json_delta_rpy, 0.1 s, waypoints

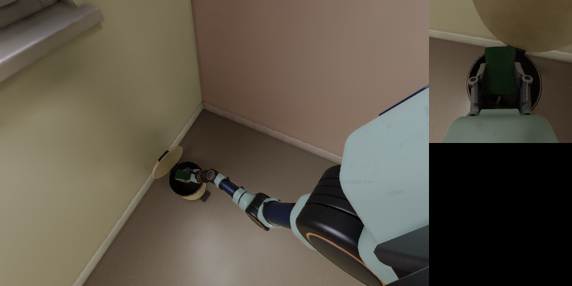R 309 -315 450, 73 -38 -57, -46 -89 0, 50. Base. Camera 183 -60 1344, -12 -42 -90, -96 27 0

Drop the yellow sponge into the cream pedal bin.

{"arm": {"position": {"x": 3.3, "y": -5.3, "z": -38.7}, "rotation": {"roll": -0.2, "pitch": 0.4, "yaw": -1.2}, "grip": 0.51}, "base": {"forward": 0.1, "left": -0.2, "turn_left": 0.0}}
